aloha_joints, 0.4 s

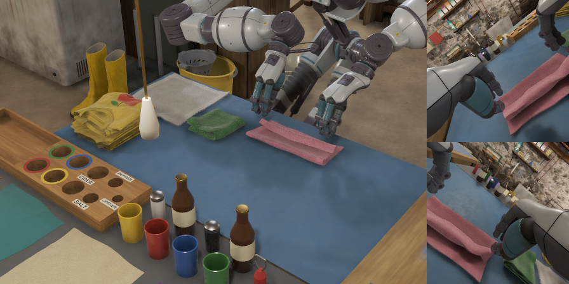R joints 112 -6 -83 105 27 -98 78, 598 366 884, 24 5 -97, 90 35 24, 14, tips 21 41 153, 30 75 154, 6 75 154. L joints 78 118 -61 130 50 -24 58, 539 567 885, 23 4 -97, -97 -8 -23, 14, tips 21 -41 153, 30 -75 155, 6 -76 154. Torso joints 291. Base. Camera 1669 1528 1805, -50 -67 -55, -79 62 -3
[1.354, 2.062, -1.067, 2.275, 0.864, -0.420, 1.005, 0.12, 0.021, -0.041, 0.153, 0.030, -0.075, 0.155, 0.006, -0.076, 0.154, 1.953, -0.104, -1.445, 1.838, 0.471, -1.707, 1.364, 0.12, 0.021, 0.041, 0.153, 0.030, 0.075, 0.154, 0.006, 0.075, 0.154, 0.291, 0.000, 0.000, 0.000]

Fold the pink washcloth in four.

[1.091, 2.017, -0.799, 2.159, 1.240, -0.504, 0.746, 0.07, 0.021, -0.045, 0.153, 0.030, -0.071, 0.154, 0.006, -0.072, 0.154, 2.006, -0.123, -1.431, 1.684, 0.693, -1.614, 1.327, 0.07, 0.021, 0.045, 0.153, 0.030, 0.072, 0.154, 0.006, 0.071, 0.154, 0.291, 0.000, 0.000, 0.000]
